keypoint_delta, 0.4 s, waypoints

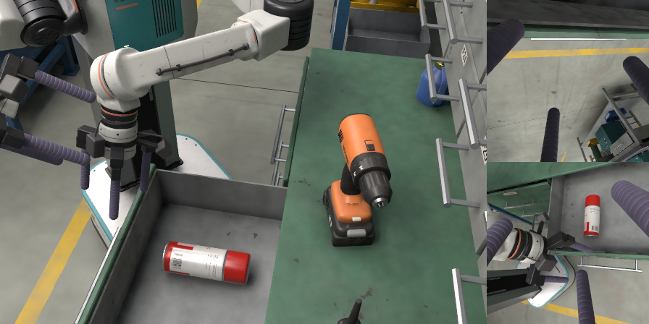R -250 501 540, 75 63 19, 41 -23 -88, 116. L -249 734 629, -17 94 -30, 20 -26 -94, 116. Camera 919, 0 71 70, 100 0 0

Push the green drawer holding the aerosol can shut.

R500500500500500500500500500 L444537513526487489487500473
